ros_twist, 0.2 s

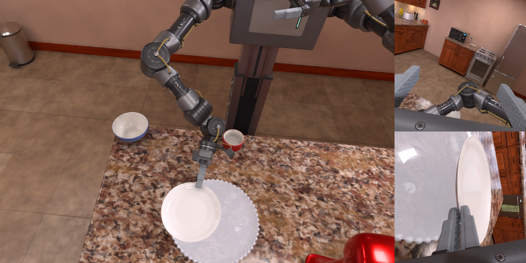R 698 -249 93, 83 -14 -53, 53 -9 85, 4. L 403 -105 609, 31 -95 -7, -94 -32 12, 110. Camera 1175 -253 956, -64 -2 -77, -8 100 4

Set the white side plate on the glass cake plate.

right_twist: {linear: {x: -0.012, y: 0.189, z: -0.031}, angular: {x: -0.01, y: -0.06, z: 0.28}}
right_gripper: {position: 0.000}
left_twist: {linear: {x: 0.000, y: 0.000, z: 0.000}, angular: {x: 0.00, y: 0.00, z: 0.00}}
left_gripper: {position: 0.110}
